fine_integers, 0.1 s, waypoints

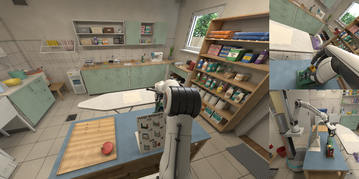R 703 -255 203, 0 0 -100, 82 -57 0, 28, tips 27 42 176, 32 95 178, 3 89 177, -14 59 88, -31 58 79. Base. Camera 30 136 816, 83 -18 -53, -21 -98 0
70328,-25460,20257,-27877,-14483,6,2824,2683,4208,17644,3224,9467,17751,276,8855,17702,-1432,5896,8811,-3107,5815,7931,0,0,0

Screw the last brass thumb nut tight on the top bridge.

70296,-25491,20280,-27828,-14653,44,1715,1380,5087,17550,4008,8165,17656,1621,9061,17622,-1443,5895,8753,-3013,5827,7834,31,50,-4
